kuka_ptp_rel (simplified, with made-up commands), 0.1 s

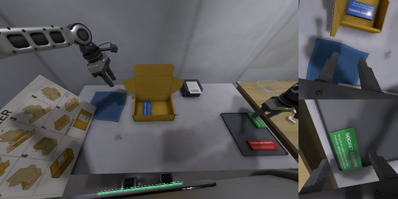R joints 78 76 -115 50 -66 60 -28, 341 -659 61, 0 0 -100, 8 100 0, 75. L joints 99 36 -105 82 110 -72 -52, 513 139 225, -1 -26 -97, -100 7 -1, 38. Torso joints 445. Base. Head -5 50. Camera 116 -7 545, 63 -6 -77, -9 -100 0

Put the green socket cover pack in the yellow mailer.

R: PTP_REL {A1 -1.83, A2 -1.24, A3 0.10, A4 -1.74, A5 1.60, A6 -0.66, A7 -1.19}
L: PTP_REL {A1 0.02, A2 -0.05, A3 0.00, A4 -0.02, A5 0.00, A6 -0.02, A7 0.04}
